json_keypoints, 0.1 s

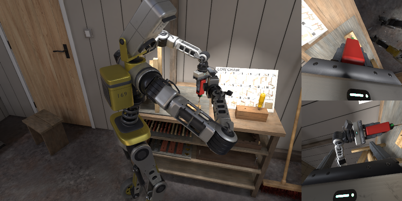R 438 -73 1119, 45 89 0, 0 0 -100, 104. L 506 58 984, 0 -1 -100, -100 -8 0, 42. Base. Camera -271 -845 1620, 35 77 -53, 90 -44 -4
{"right": {"points": [383.8, -180.2, 1119.0, 437.8, -72.9, 1181.0, 437.8, -73.2, 1056.6]}, "left": {"points": [506.2, 58.9, 1104.3, 475.5, 55.3, 984.3, 537.0, 60.1, 984.3]}, "base": [0.0, 0.0, 0.000]}

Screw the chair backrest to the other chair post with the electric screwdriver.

{"right": {"points": [383.7, -180.3, 1119.0, 437.7, -73.0, 1181.0, 437.7, -73.2, 1056.6]}, "left": {"points": [505.3, 58.5, 1098.3, 479.5, 55.4, 978.3, 531.1, 59.4, 978.3]}}
